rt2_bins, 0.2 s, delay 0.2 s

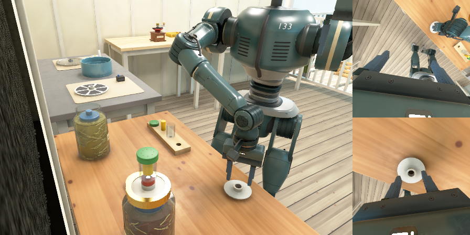R 441 75 52, 0 1 -100, 17 -99 -1, 53. L 331 254 437, 0 0 -100, 0 -100 0, 110. Base. Camera 1072 226 568, -76 -46 -45, -53 85 2

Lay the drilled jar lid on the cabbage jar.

0 128 128 120 128 128 128 133 128 128 128 128 128 128 0 128 128 128
